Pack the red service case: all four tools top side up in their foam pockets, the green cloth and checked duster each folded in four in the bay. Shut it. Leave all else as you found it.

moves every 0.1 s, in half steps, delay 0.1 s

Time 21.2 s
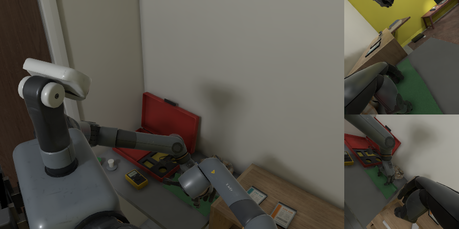C535 R523716433500600500545500589020t517528624i525566625m506565625r486565621e550648332 L521760483502600500423502564059t517492623i527415624m506415625r484415621e422685484

hold
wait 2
L499502499
L497502500
L497502500
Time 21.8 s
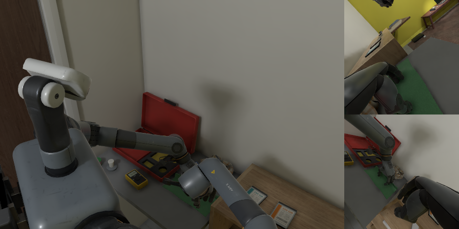C535 R523716433500600500545500589020t517528624i525566625m506565625r486565621e550648332 L521760483502600500423501564060t517492623i527415624m506415625r484415621e421685484

hold
hold
L501504501t500496500i500503500m500502500r500502500
L500506500t500493500i499506500m500505500r500505500
L501506499
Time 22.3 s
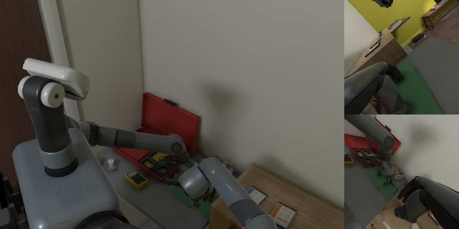C535 R523716433500600500545500589020t517528624i525566625m506565625r486565621e550648332 L521760484502600500423502564059t517491623i527416624m506416625r484415621e421685484

Lt500495500i500505500m500505500r500505500
Lt501496500i500505500m500505500r500505500
Lt501496500i500505500m500505500r500505500
Lt500496500i500505500m500505500r500505500
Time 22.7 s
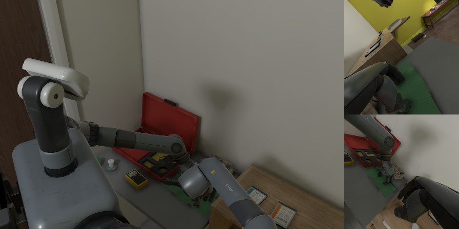C535 R523716433500600500545500589020t517528624i525566625m506565625r486565621e550648332 L521760484502600500423501564047t516486623i526422624m506422625r485422621e421685484

Lt500496500i500504500m500505500r500505500
Lt500496500i500504500m500505500r500505500
Lt500496500i500504500m500505500r500505500
Lt500496500i500504500m500505500r500505500
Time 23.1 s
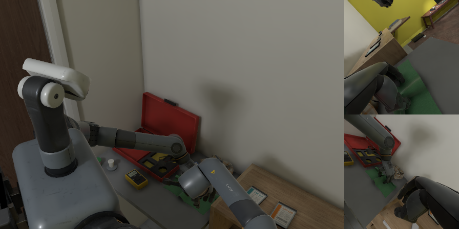C535 R523716433500600500545500589020t517528624i525566625m506565625r486565621e550648332 L521760484502600500423501564038t516482623i526427624m506428625r485428621e421685484

Lt500495500i500504500m500505500r500505500
Li500504500m500505500r500505500
Lt501495500i500504500m500505500r500505500
Lt501495500i500504500m500505500r500505500
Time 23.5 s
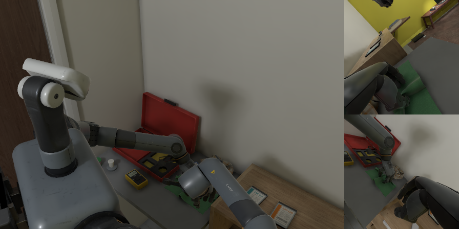C535 R523716433500600500545500589020t517528624i525566625m506565625r486565621e550648332 L521760484502600500423501564029t516479623i525432625m506434625r486434621e421685484

Lt501495500i500505500m500505500r500505500
Lt500495500i500505500m500505500r500505500
Lt500495500i500505500m500505500r500506500
Lt500495500i500505500m500505500r500506500
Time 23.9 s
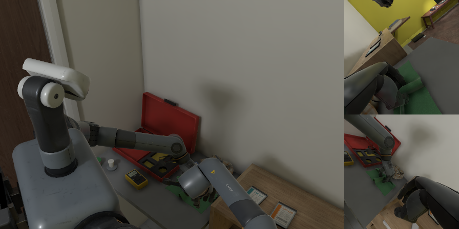C535 R523716433500600500545500589020t517528624i525566625m506565625r486565621e550648332 L521760484502600500423502564019t517474624i525437625m506440625r486440621e421685484

Lt500495500i500505500m500505500r501506500
Lt500494500i500505500m500505500r501506500
Lt500494500i500505500m500505500r501506500
Lt500493500i499506500m500506500r500505500
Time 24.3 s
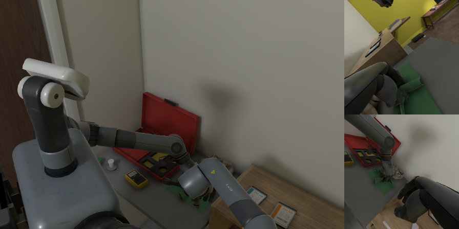C535 R523716433500600500545500589020t517528624i525566625m506565625r486565621e550648332 L521760484502600500423502564008t516469624i524443625m506446625r487448621e421685484

Lt500492500i499506500m500506500
Lt500496499i499507499m500505499
Lt501491498i500505499
Lt501486496i499506497m500505497
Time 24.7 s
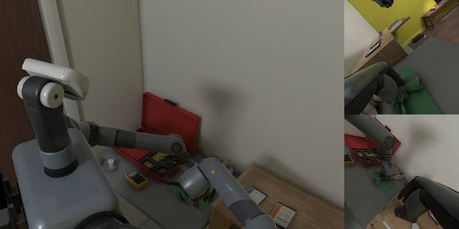C535 R523716433500600500545500589020t517528624i525566625m506565625r486565621e550648332 L521760483502600500423502564001t516467625i524448625m506450626r487452621e421685484

Lt501485496i500506498
hold
hold
hold
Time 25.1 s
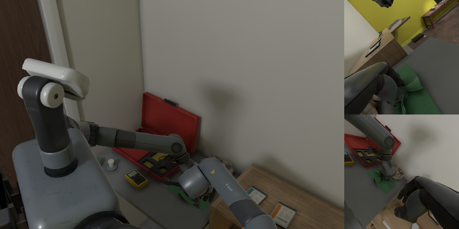C535 R523716433500600500545500589020t517528624i525566625m506565625r486565621e550648332 L521760484502600500423502564000t516466625i524450625m506451625r487452621e421685484

hold
L500482500
L500456500
L500430500
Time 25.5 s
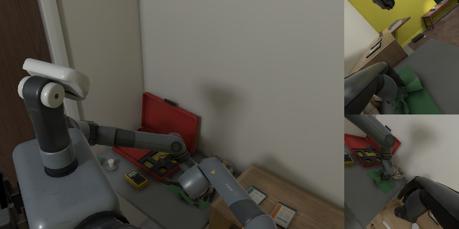C535 R523716433500600500545500589020t517528624i525566625m506565625r486565621e550648332 L521757484502600500423502564000t516465625i524450625m506451625r487452621e421684485

L494416500
L486410506501496501500
L475414509500492503500
L462420514499488501500
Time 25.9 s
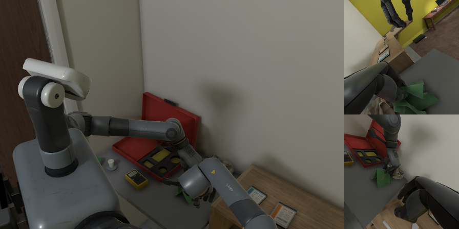C535 R523716433500600500545500589020t517528624i525566625m506565625r486565621e550648332 L519738485502600501422501562000t516465625i524450625m506451625r487452621e415677489

L453428516499486501500
L457442514500488500500
L469460510501492501500
L485480505500496503500
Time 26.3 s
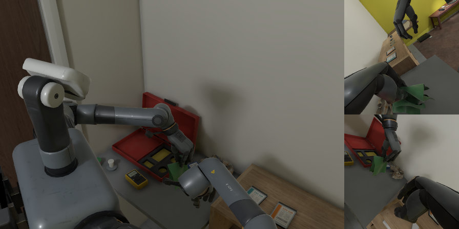C535 R523716433500600500545500589020t517528624i525566625m506565625r486565621e550648332 L509724488501600501416501555000t516465625i524450625m506451625r487452621e403668492

L499496501499498501500
hold
hold
L501502499
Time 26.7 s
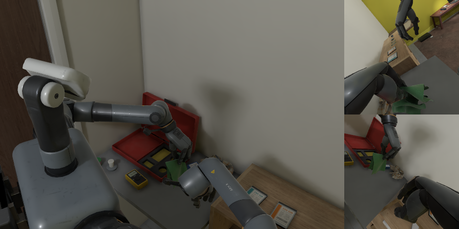C535 R523716433500600500545500589020t517528624i525566625m506565625r486565621e550648332 L508722489501600501415500553000t516465625i524450625m506451625r487452621e401665492

hold
L497502500
hold
hold
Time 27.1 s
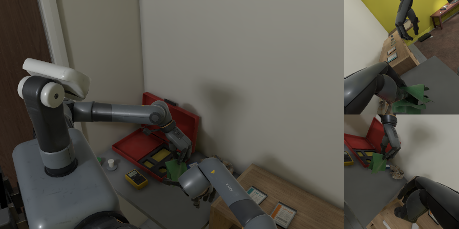C535 R523716433500600500545500589020t517528624i525566625m506565625r486565621e550648332 L508722489501600501415500553000t516465625i524450625m506451625r487452621e401665492

hold
hold
L488500522500488500500
L475498548500474497500
